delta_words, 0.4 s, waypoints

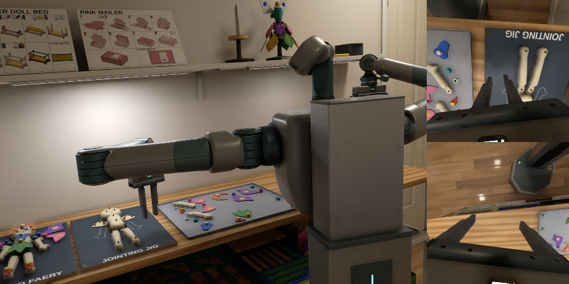R 647 245 1493, 0 100 0, -98 0 -19, 128. L -281 490 1282, -1 100 0, -79 -1 -61, 33. Base. Camera 1356, -1 18 98, 100 8 0

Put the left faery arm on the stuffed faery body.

R right 0 tipaway 0 L right 153 down 1 away 99 ccw 15 B500500500
